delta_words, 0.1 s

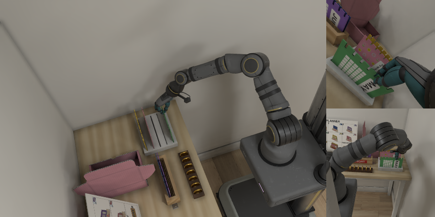R -151 1279 876, -7 100 -2, -96 -7 -28, 0, tips 13 33 105, 18 45 106, 3 46 106. Base. Camera 2195, -10 82 57, 99 12 0

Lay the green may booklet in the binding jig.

R up 5 close 1t501512495i499497497m500498498 B500500500
